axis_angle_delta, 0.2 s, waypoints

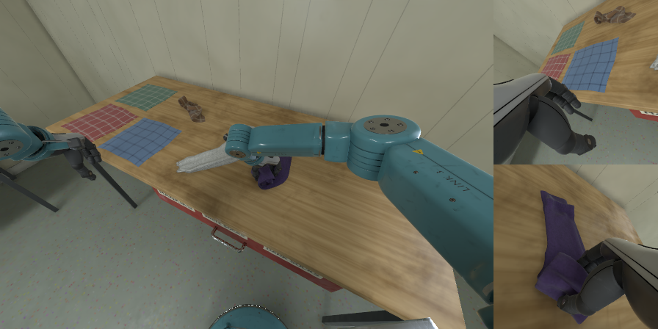R 547 -101 824, -2 6 -100, 35 -94 -6, 35, tips 15 20 125, 21 71 125, 4 71 125. L 516 380 952, 0 0 -100, -95 -30 1, 50, tips 15 -14 124, 21 -79 125, 4 -79 125. Base. Head -5 48. Camera 165 -7 1313, 67 -6 -74, -9 -100 0

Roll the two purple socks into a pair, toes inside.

right position: -0.1 0.1 0.0; rotation: -0.85 -0.51 0.12 0.1; gripper: 2.1; thumb: 0.0 1.0 -0.1; index: 0.0 -0.8 0.0; middle: 0.0 -0.6 0.0
left position: 0.0 0.0 0.0; rotation: 0.55 -0.21 0.81 0.4; gripper: 4.9; thumb: 0.0 0.0 0.0; index: 0.0 0.0 0.0; middle: 0.0 0.0 0.0
base: 0.0 0.1 0.0
head: 0.2 0.0
